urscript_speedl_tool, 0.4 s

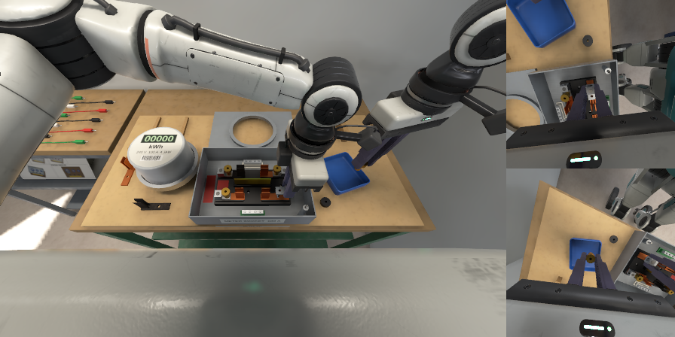R 267 333 234, 0 100 1, -96 0 -27, 22. L 88 381 185, -1 100 0, 0 0 -100, 19. Base. Head 0 57. Camera 474, 0 84 54, 100 0 0

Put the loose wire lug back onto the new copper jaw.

speedl(in_tool([0.000, 0.000, 0.000, 0.00, 0.00, 0.00]), a=5) # right
rq_move(255) # right
speedl(in_tool([0.002, 0.001, 0.020, -0.01, 0.01, 0.00]), a=5) # left
rq_move(255) # left
set_base([0.000, 0.000, 0.000])
set_head([0.00, 0.00])
